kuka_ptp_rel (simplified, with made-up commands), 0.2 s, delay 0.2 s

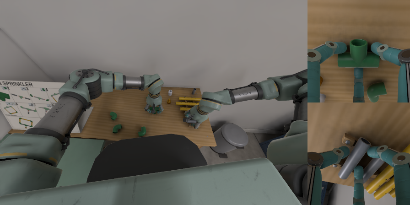R joints 94 58 -127 134 -144 77 -107, 363 -282 31, 14 -2 -99, 97 -18 15, 36, tips 0 -27 147, 22 13 146, -23 13 147. L joints 83 2 -106 81 -121 86 166, 477 -59 18, 0 0 -100, -33 94 0, 48, tips 0 32 147, 28 -16 146, -28 -16 147. Torso joints 372. Base. Head -7 53. Camera 99 -11 598, 60 -7 -80, -12 -99 0

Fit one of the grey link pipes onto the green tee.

R: PTP_REL {A1 0.01, A2 -0.01, A3 0.01, A4 -0.14, A5 0.14, A6 -0.08, A7 -0.11}
R: GRIP(17.0)
R: SET_thumb({thumb_x 0.0, thumb_y 10.4, thumb_z -2.9})
L: PTP_REL {A1 -0.02, A2 -0.04, A3 0.00, A4 -0.15, A5 0.05, A6 0.00, A7 -0.12}
L: GRIP(48.0)
